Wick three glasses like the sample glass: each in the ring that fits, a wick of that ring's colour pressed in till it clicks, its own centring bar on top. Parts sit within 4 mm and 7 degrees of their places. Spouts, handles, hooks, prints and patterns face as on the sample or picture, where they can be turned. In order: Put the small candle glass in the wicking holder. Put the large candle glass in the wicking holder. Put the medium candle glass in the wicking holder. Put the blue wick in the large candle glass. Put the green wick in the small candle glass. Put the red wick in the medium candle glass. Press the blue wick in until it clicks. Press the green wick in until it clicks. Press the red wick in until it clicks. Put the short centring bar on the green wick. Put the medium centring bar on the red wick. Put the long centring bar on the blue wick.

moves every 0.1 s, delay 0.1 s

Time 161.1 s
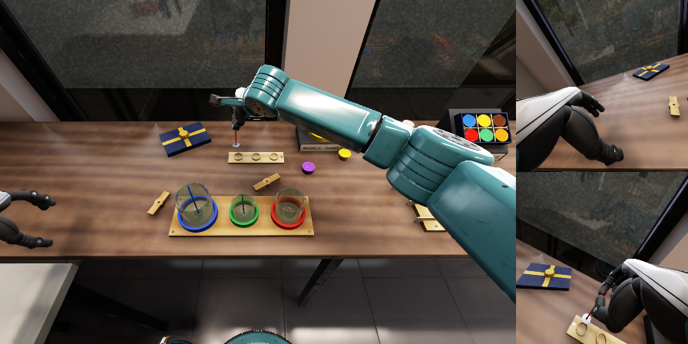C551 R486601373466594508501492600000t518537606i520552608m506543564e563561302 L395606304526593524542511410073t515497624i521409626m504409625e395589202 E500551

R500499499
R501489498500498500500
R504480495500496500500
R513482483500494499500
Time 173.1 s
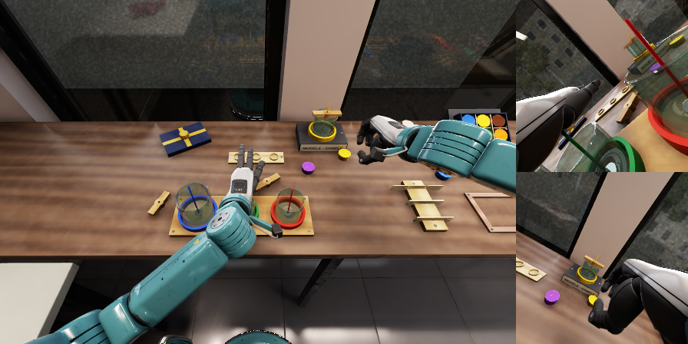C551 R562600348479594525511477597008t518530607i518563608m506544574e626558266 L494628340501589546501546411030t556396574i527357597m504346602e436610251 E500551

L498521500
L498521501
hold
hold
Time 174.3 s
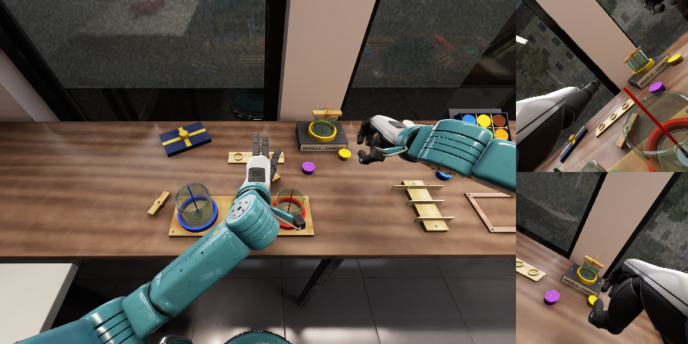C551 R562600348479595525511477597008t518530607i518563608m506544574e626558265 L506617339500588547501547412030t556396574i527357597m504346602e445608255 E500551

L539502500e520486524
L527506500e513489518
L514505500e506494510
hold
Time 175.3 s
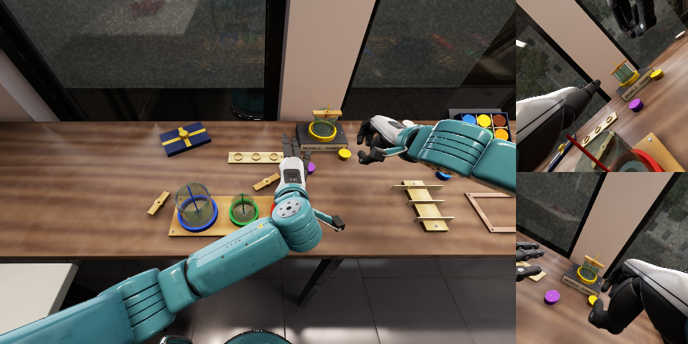C551 R562600348479595525511477597008t518530607i518563608m506544574e626558265 L521618339500588547500547412030t556396574i527357597m504346602e455602265 E500551

L500516500e493498507
L500516501e493497507
L500513500e495498505
L500512500e496498504
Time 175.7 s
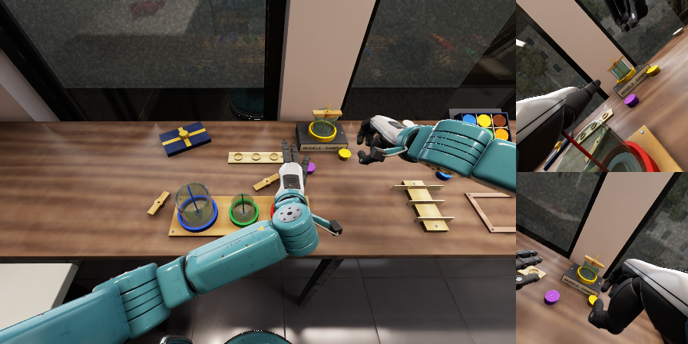C551 R562600348479595525511477597008t518530607i518563608m506544574e626558265 L521623340500588547500547412030t556396574i527357597m504346602e453602267 E500551

L499515500e496499504
L499518500e496499502
L498522500e497500501
L498522501502499501500e497501499
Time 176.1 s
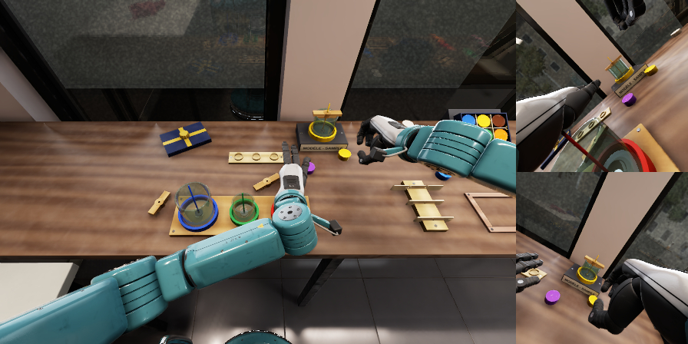C551 R562600348479594525511477597008t518530607i518563608m506544574e626559266 L522624340501589545500545411030t556396574i527357597m504346602e453600271 E500551

L497521501
hold
L501501502500500500500
hold
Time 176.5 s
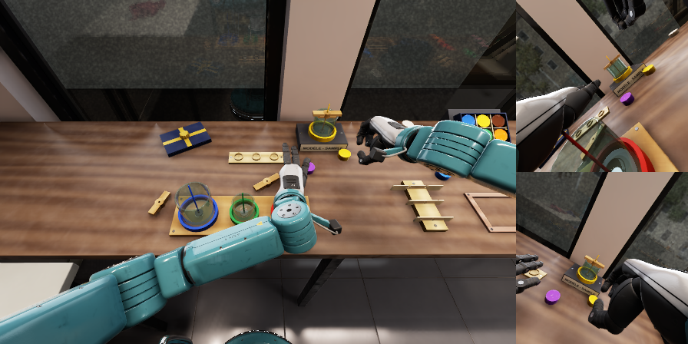C551 R562601348479595525511477597008t518530607i518563608m506544574e626559266 L522625339502591542500542409030t556396574i527357597m504346602e452600272 E500551

hold
hold
hold
L500492500e498495506
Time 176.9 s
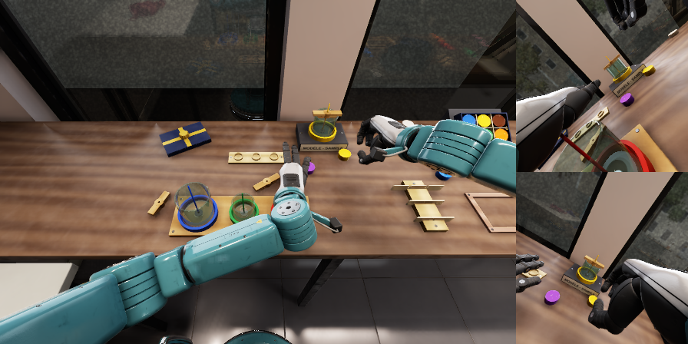C551 R562600348479595525511477597008t518530607i518563608m506544574e626558265 L522624339503591542500542409030t556396574i527357597m504346602e452600272 E500551

L499483500502500501500e495491513
L495477500501505502500e487491515
L489477499499510502500e478493512
L476476498497513502500e463494510
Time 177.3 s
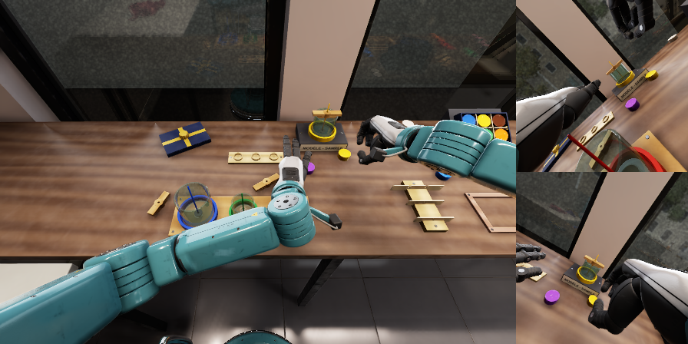C551 R562601348479595525511477597008t518530607i518563608m506544574e626558265 L521617339503590543495543410030t556396574i527357597m504346602e449597276 E500551

L465475496497515503500
L464480496497513503500e456495501
L471487497498509502500
L484494498499505501500
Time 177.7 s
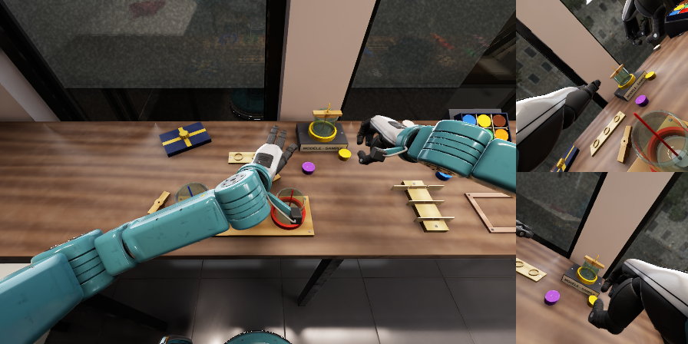C551 R562600348479595525511477597008t518530607i518563608m506544574e626558265 L508608338508592538476538411030t556396574i527357597m504346602e432594278 E500551

hold
R500501500
hold
hold
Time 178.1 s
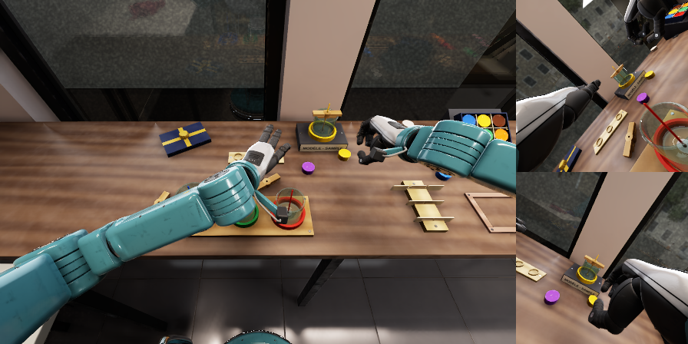C551 R562601348479595525511477597008t518530607i518563608m506544574e626558265 L505607337508592537473538411030t556396574i527357597m504346602e426594278 E500551

Lt510508504i498504505m500507507
Lt522533520i493516515m499546524
Lt514562538i490528522m500592509
Lt480585545i491527519m502596470
Lt442587531i495523513m502562450
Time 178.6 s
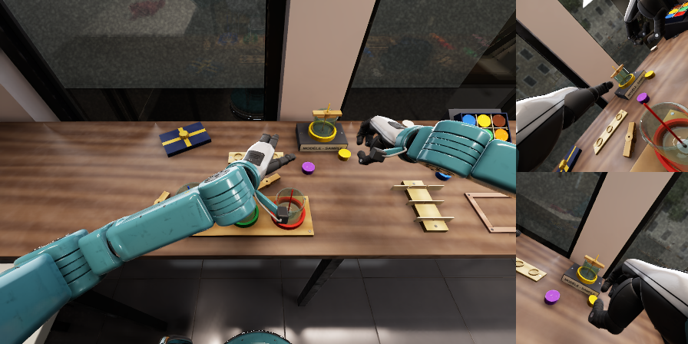C551 R562601348479595525511477597008t518530607i518563608m506544574e626559265 L505607337508592537473538411028t572414586i522366607m504374621e427594278 E500551

Lt449558513
Lt465530499
Lt486512497m500500496
L500498500
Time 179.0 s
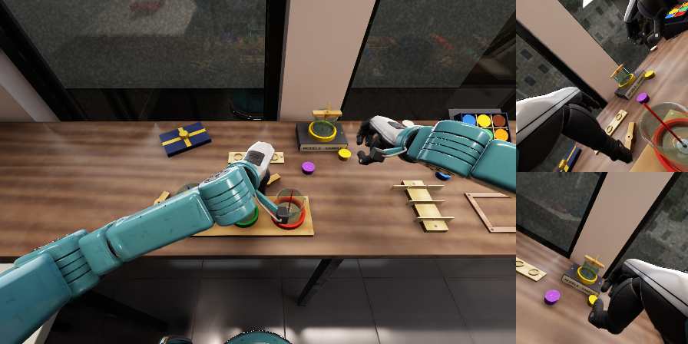C551 R562601348479595525511477597008t518530607i518563608m506544574e626559265 L505607337508592537473538411066t522507625i516395624m506457576e427594278 E500551

L500486500499504501500t497502499
L500472500498510502500t499493501i500504501
L500459500496514502500t499487501i499509501
L499452500496516503500t500486500i500512501
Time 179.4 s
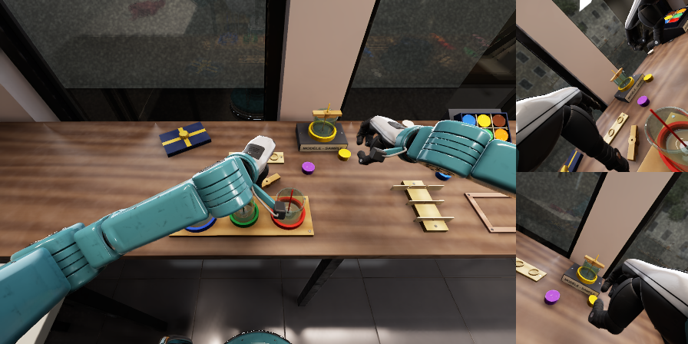C551 R562601348479595525511477597008t518530607i518563608m506544574e626559265 L505601337509593535467536413068t516510623i516397625m506456575e426591281 E500551

L499449500496518504500t500487494i500507499e492465527
L498450501496518504500t500488488
L495456503496518503500t501488484i500505490
L491465504495518503500t500490488i500511483
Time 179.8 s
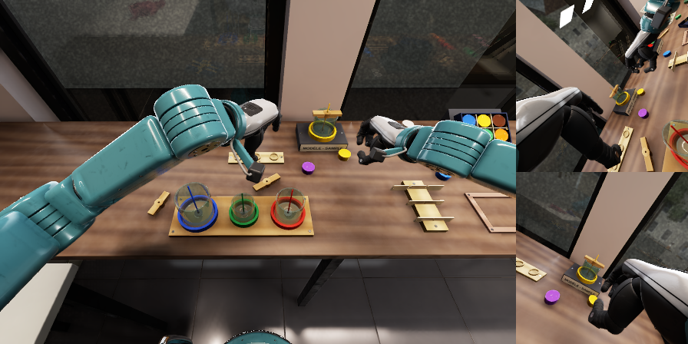C551 R562601348479595525511477597008t518530607i518563608m506544574e626559265 L505580337512595527444529422044t516492619i515410626m506456575e423577291 E500551

L487476506495518503500t501489493i501511484
L484486508496518503500t500497497i501509490
L480497510496517503500t501495499i501508497
L476505511496517503500i500503499
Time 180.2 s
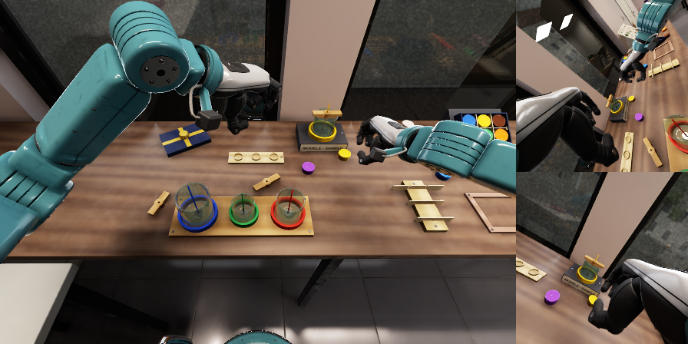C551 R562601348479595525511477597008t518530607i518563608m506544574e626559265 L499569339513597518424522438025t517480607i516424608m506456575e418567295 E500551

L472516513496518504500t500497500i500503500
L469524514496518504500
L467529511496518503500t499502499i500502499m500500499
L465530508496518503500t500497499i501507498m500500497
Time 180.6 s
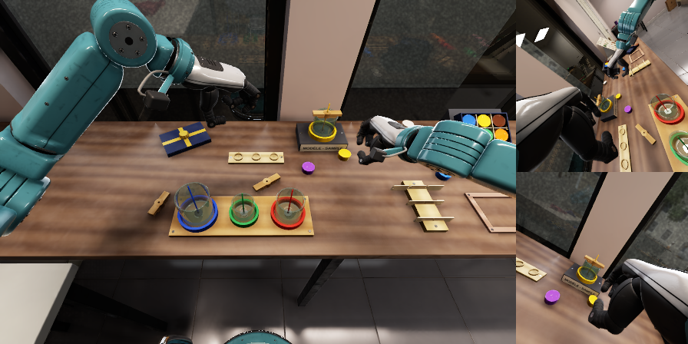C551 R562601348479595525511477597008t518530607i518563608m506544574e626559265 L488575344512599508410514459020t517477607i517428608m506456575e411566293 E500551

L463530503497518504500t500501500i500501500m500501500
L463530499497518504500t501496499i501504499m500500499
L461530494496518504500t500501500i499497501m500500502
L460529490496518504500
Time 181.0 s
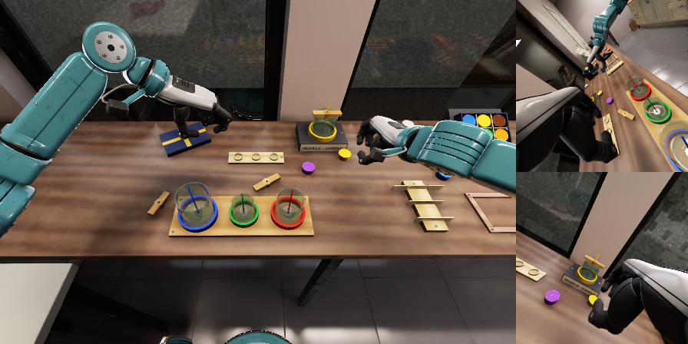C551 R562601348479595525511477597008t518530607i518563608m506544574e626559265 L472588345509600500402508484017t517476606i517432607m506457573e407568290 E500551

L460529486496517504500
L460529483496517504500
L461528481496518504500
L462528480496518504500
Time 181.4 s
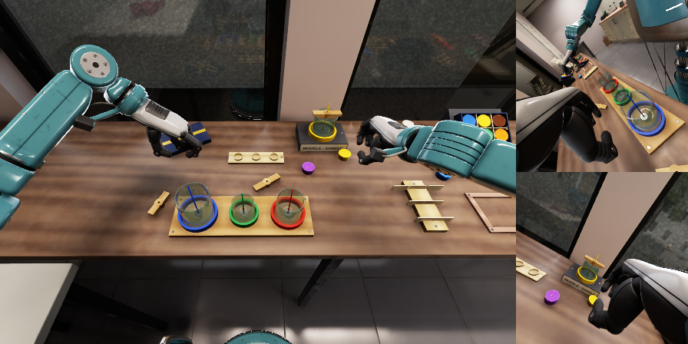C551 R562601348479595525511477597008t518530607i518563608m506544574e626559265 L455600339503600493400503509019t517477606i517430608m506456574e402569286 E500551

L466527482497517504500
L471528486497515504500
L480531491498510503500
L488535495
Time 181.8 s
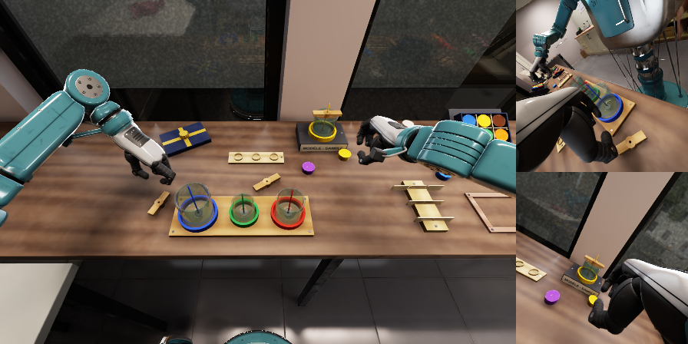C551 R562601348479595525511477597008t518530607i518563608m506544574e626559265 L440612332495599488406499533019t517477606i517430608m506456574e399571283 E500551

L495534498
L499529500500500500500
L500517500
L500506500
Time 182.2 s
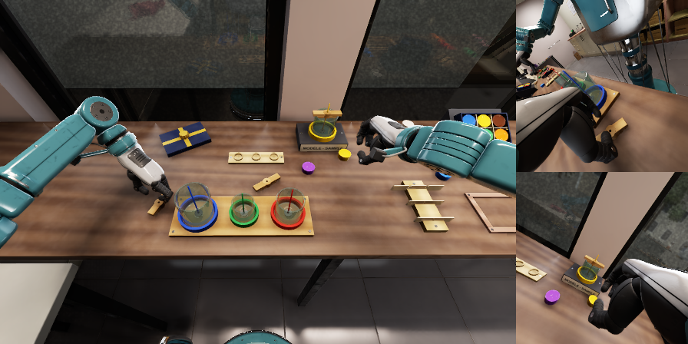C551 R562601348479595525511477597008t518530607i518563608m506544574e626559265 L437626330494599487407499537019t517477606i517430608m506456574e401575281 E500551

hold
hold
hold
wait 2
L500506501499501500500
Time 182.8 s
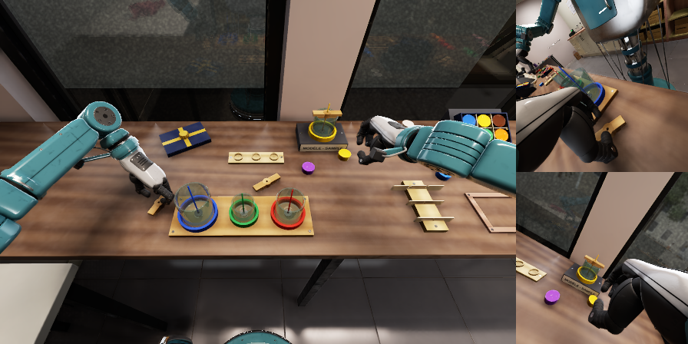C551 R562601348479595525511477597008t518530607i518563608m506544574e626559265 L436628330494599488407499537019t517477606i517430608m506456575e401575281 E500551

L501512502t500498500i500503500
L501515502t500499500i500502499m500500499
L500514501t501497500i501504499m500500498
L500509500t500499500i500500501m501500500
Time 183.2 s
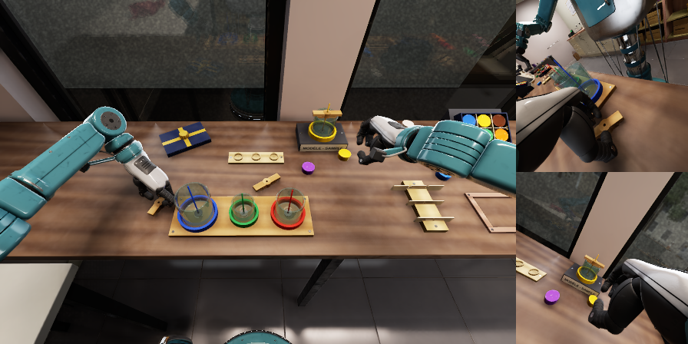C551 R562601348479595525511477597008t518530607i518563608m506544574e626559265 L437633331494599487407499537017t517476606i517431607m506456574e403576282 E500551

Lt500499500i500502500m501500500
Li500500501m500500501
Lt500499500i500502499
L500500500499500500500t501497500i501504499m500500498
Lt501496500i501505500m500500501
